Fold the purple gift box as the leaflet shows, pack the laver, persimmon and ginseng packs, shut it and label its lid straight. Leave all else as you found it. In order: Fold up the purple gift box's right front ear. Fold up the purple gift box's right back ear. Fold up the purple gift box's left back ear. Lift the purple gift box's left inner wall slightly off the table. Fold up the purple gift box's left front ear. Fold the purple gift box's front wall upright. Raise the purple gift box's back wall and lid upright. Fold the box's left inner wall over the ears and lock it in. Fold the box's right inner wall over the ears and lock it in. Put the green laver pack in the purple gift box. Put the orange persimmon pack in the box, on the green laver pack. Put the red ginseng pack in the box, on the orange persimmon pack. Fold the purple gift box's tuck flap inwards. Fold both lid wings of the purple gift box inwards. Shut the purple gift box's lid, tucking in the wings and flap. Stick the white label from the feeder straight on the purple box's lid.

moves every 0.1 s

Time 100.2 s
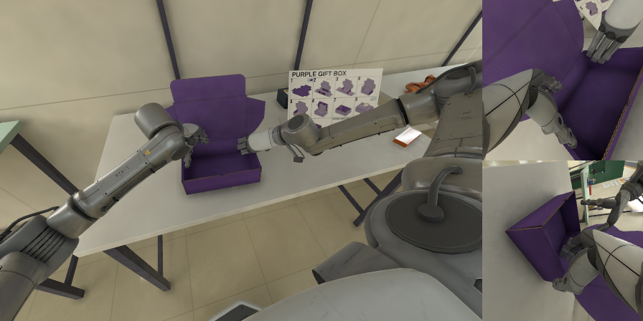C546 R514628384487576564402500481055t513517634i525589636m506586636r489587631e614544332 L461620370501600505469505405104t509511633i525387635m506387635r488387632e399601279 E473546

R512461498493513504500t498488500i500511500m500511500r500511500 L448490478505496499500
R519465499491521506500t498489500i500511500m500511500r500511500 L444494476506496499500
R524467499490525507500t498489500i500511500m500510500r500510500 L443496474506496499500
R527468500490527507500t498490500i500509500m500509500r500509500 L443496474506496499500
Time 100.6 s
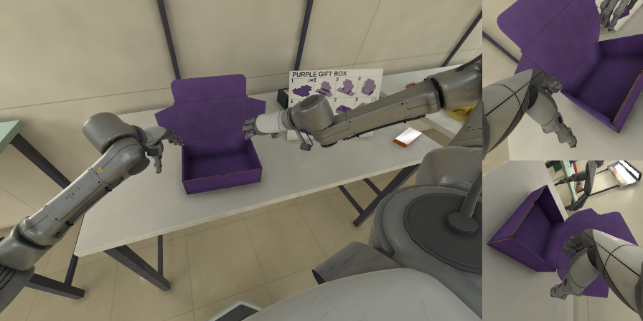C546 R522613384497583556401491508084t511502634i525604636m507600636r489601631e619532324 L438617361502599513475514404104t509511633i525387635m506387636r488387632e384605263 E473546

R528468501489527507500i500504500 L443496475506495499500
R528469502489527508500 L444496476505495500500
R528469502489527508500i500498500 L443496475505496500500
R528469502490527507500 L444496475506496499500
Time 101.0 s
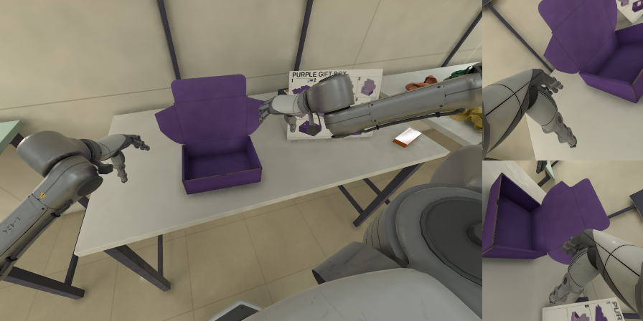C546 R535600385506591540414484548095t510495634i525607636m507606636r489606631e626527312 L414615351502597522481522404104t509511633i525387635m506387636r488387632e371606244 E473546

R528468501490527507500 L443496475506495499500
R529468501489528507500 L443496475506495499500
R529468502489528507500 L444496475506496499500
R529468502489527507500 L444496476506496499500
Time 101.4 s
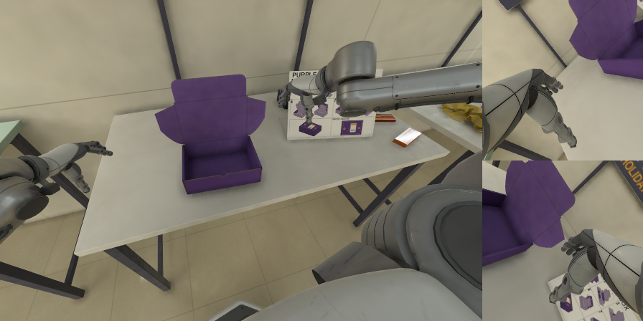C546 R547587385508597522442487580095t510495634i525606636m507606636r489606631e631526304 L390613342502595532488532406104t509511633i525387635m506387636r488387632e363604223 E473546

R529468502490527507500 L444495476506495500500
R530468503490527507500e503503495 L443495475506495500500
R530468503489527507500 L444496475506496499500
R522475502492520505500 L444496476506496499500
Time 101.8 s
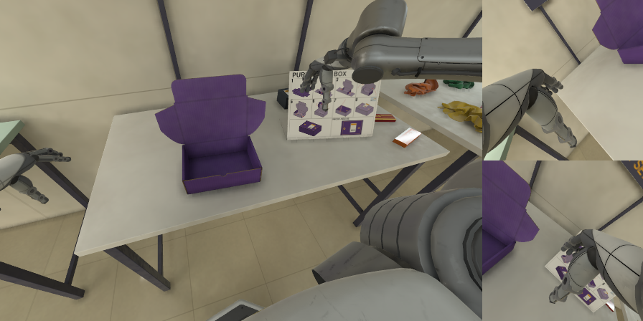C546 R560574385501600503479497598095t510495634i525606636m507606636r489606631e633527300 L366611332501592540494540409104t509511633i525387635m506387636r488387632e359599204 E473546

R510488501496510501500 L444496476506495499500
L444496475506495499500
L444496475506495500500
L459496481505496500500
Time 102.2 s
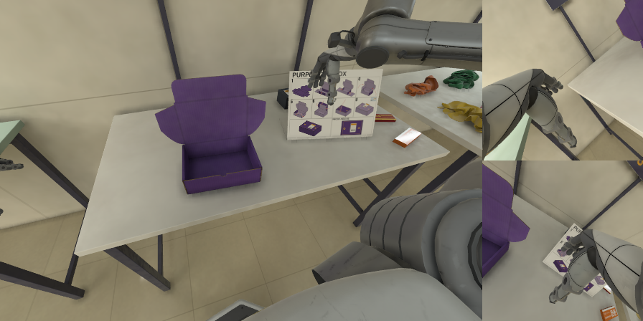C546 R562571385500600499487500599095t510495634i525606636m507606636r489606631e633526300 L341609323500588548501548412104t509511633i525387635m506387636r488387632e357591191 E473546

R501499499 L482498491
hold
hold
L501499500
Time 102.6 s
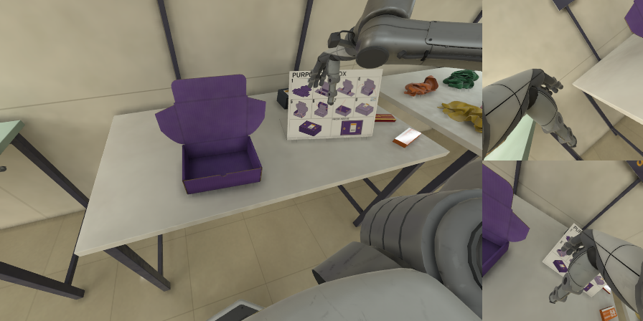C546 R562571385500600500487500599095t510495634i525606636m507606636r489606631e633526300 L336608321499587550503550414104t509511633i525387635m506387636r488387632e356589189 E473546

hold
hold
R501499498
R502499498
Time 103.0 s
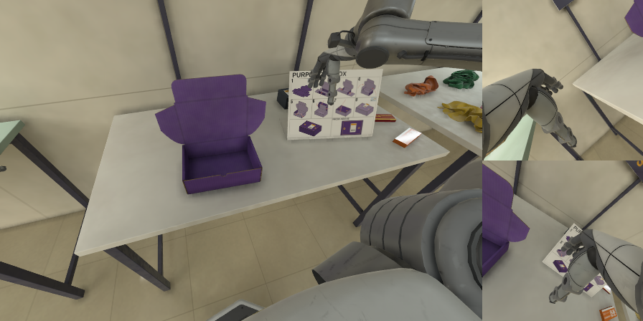C546 R562571385500600500487500599095t510495634i525606636m507606636r489606631e633526300 L336608321499587550503550413104t509511633i525387635m506387636r488387632e356589189 E473546

hold
hold
R500499499
B500498500
B499495502
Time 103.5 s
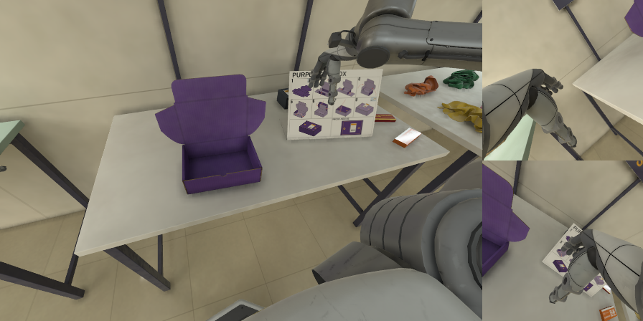C546 R563571385500600500487500599095t510495634i525606636m507606636r489606631e633526300 L337608321499587550503550413104t509511633i525387635m506387636r488387632e357589189 E473546

B498489504
B497483505
B497477506
B496472508
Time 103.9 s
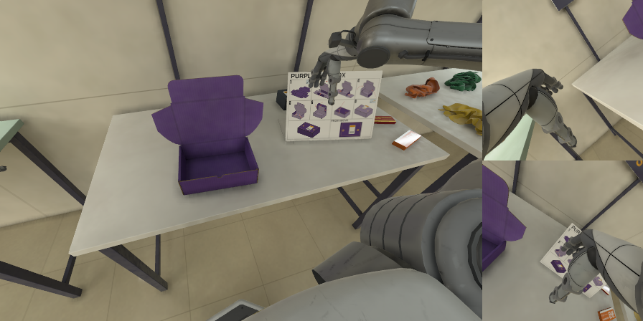C546 R563571385500600500487500599095t510495634i525606636m507606636r489606631e634526300 L337609321499587550503550414104t509511633i525387635m506387636r488387632e357589189 E473546

L502499500 B495467510
B494462511
B493457513
B493452514
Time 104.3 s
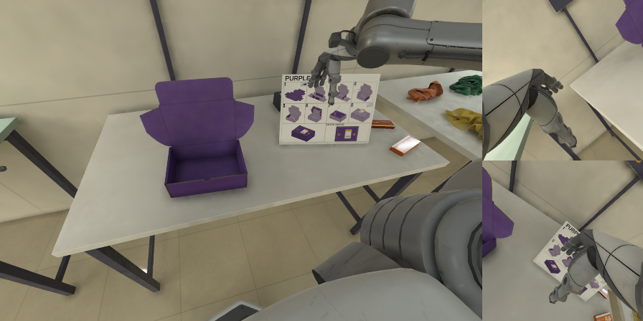C546 R563571385500600500487500599095t510495634i525606636m507606636r489606631e636526301 L337609321499587550503550414104t509511633i525387635m506387636r488387632e360589189 E473546

B492448515
B492444516
B492441518
B491437519
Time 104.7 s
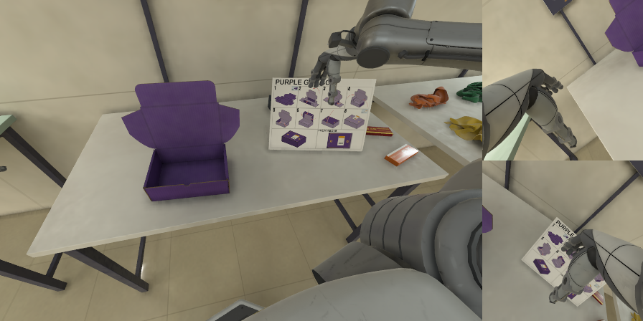C546 R562571385500600500487500599095t510495634i525606636m507606636r489606631e636526302 L337609321499587550503550414104t509511633i525387635m506387636r488387632e360589189 E473546

B490434520
B490432520
B490430520
B490428521
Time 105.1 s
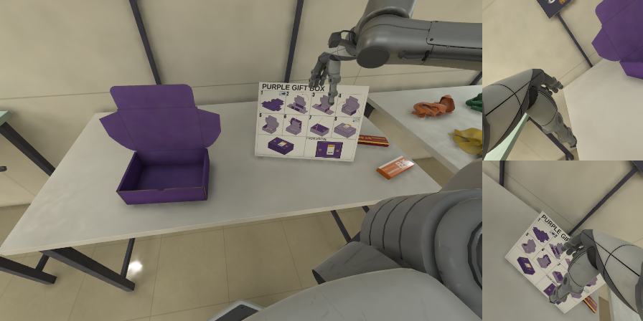C546 R562571385500600500487500599095t510495634i525606636m507606636r489606631e633526300 L337608321499587550503550414104t509511633i525387635m506387636r488387632e356589189 E473546

B490426522
B489426522
B489426522
B489426522
